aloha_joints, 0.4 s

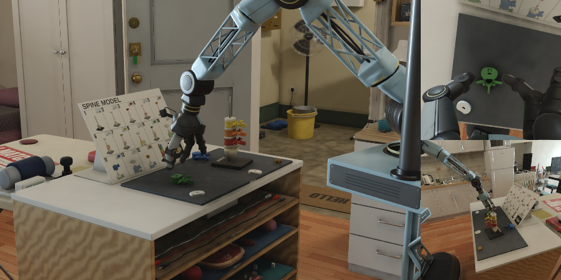R joints -51 39 -30 103 34 28 68, 715 340 91, 27 9 -96, 39 -92 2, 57, tips 0 -46 176, 30 124 158, 0 34 177, -30 124 158. Torso joints 477. Base. Camera -863 1511 638, 75 -62 -24, -64 -77 0
[-0.884, 0.688, -0.520, 1.805, 0.588, 0.496, 1.188, 0.37, 0.000, -0.046, 0.176, 0.030, 0.124, 0.158, 0.000, 0.034, 0.177, -0.030, 0.124, 0.158, 0.477, 0.000, 0.000, 0.000]

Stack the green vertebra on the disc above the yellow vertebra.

[-0.859, 0.721, -0.485, 1.808, 0.611, 0.455, 1.168, 0.40, 0.000, -0.043, 0.175, 0.030, 0.125, 0.157, 0.000, 0.041, 0.178, -0.030, 0.126, 0.156, 0.477, 0.000, 0.000, 0.000]
